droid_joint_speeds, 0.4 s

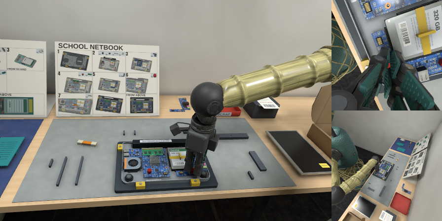R joints 110 44 66 129 -85 -74 39, 551 -108 48, 0 0 -100, 67 -74 0, 5. Torso joints 544. Camera 135 186 540, 78 -35 -52, -36 -93 8

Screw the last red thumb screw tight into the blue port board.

[0.01, 0.00, 0.01, 0.00, 0.01, -0.01, -0.67, 0.82, -0.001]
